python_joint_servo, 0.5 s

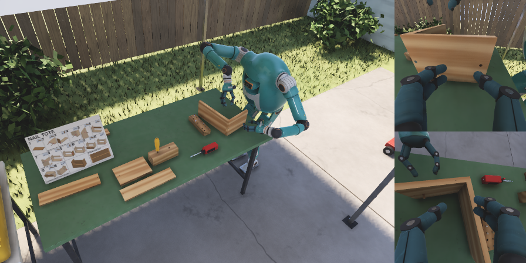R joints 121 49 -83 115 84 -52 97, 449 89 211, 25 51 -83, 96 -3 27, 50, tips 0 -34 145, 12 33 147, -12 33 147. L joints 6 40 18 115 114 -77 17, 360 230 86, 22 -94 -25, -98 -22 -4, 50, tips 0 34 146, 12 -33 147, -12 -33 147. Torso joints 423. Base. Camera 1545 1197 1359, -44 -58 -68, -83 56 5
right.servo_j([2.116, 0.853, -1.444, 2.013, 1.473, -0.904, 1.686])
right.gripper.move(0.050)
right.move_thumb(0.000, -0.034, 0.145)
right.move_index(0.012, 0.033, 0.147)
right.move_middle(-0.012, 0.033, 0.147)
left.servo_j([0.100, 0.696, 0.315, 2.008, 1.995, -1.343, 0.290])
left.gripper.move(0.050)
left.move_thumb(0.000, 0.034, 0.146)
left.move_index(0.012, -0.033, 0.147)
left.move_middle(-0.012, -0.033, 0.147)
torso.move(0.423)
base.move(0.000, 0.000, 0.000)

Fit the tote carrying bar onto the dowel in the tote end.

right.servo_j([2.222, 0.643, -1.507, 1.604, 1.784, -1.233, 1.361])
right.move_thumb(0.000, -0.035, 0.146)
left.servo_j([0.100, 0.696, 0.313, 2.007, 1.994, -1.343, 0.290])
left.move_index(0.012, -0.034, 0.147)
